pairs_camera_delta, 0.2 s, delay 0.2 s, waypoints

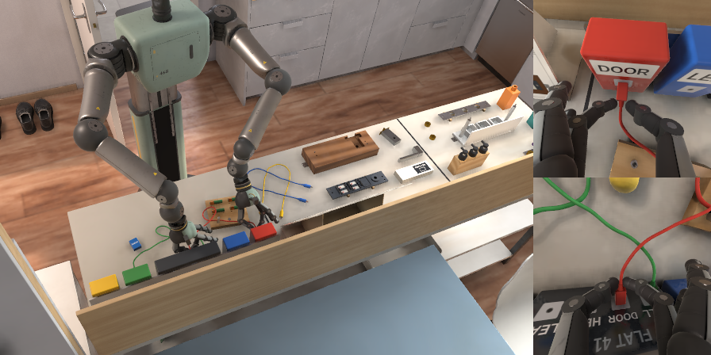R -272 253 1716, 14 63 76, 85 -47 24, 2, tips 0 -13 143, 23 90 138, 0 7 144, -23 92 138. L -43 181 1793, 27 94 23, -90 33 -29, 11, tips 0 14 143, 23 -78 145, 0 -14 146, -23 -78 145. Base. Camera 1558, 7 -63 -77

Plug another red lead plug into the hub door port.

R: position x=+0 y=+3 z=-2 rotation rx=-0.4 ry=-0.3 rz=+0.0 grip=+27 thumb thumb_x=+0 thumb_y=-12 thumb_z=+3 index index_x=+0 index_y=+11 index_z=-9 middle middle_x=+0 middle_y=+14 middle_z=+2 ring ring_x=+0 ring_y=+11 ring_z=-9 | L: position x=+0 y=-1 z=+1 rotation rx=-0.5 ry=-0.5 rz=+0.2 grip=+12 thumb thumb_x=+0 thumb_y=+7 thumb_z=+2 index index_x=+0 index_y=-14 index_z=-8 middle middle_x=+0 middle_y=-6 middle_z=+1 ring ring_x=+0 ring_y=-15 ring_z=-9 | base forward=-1 left=+0 turn_left=+0.0
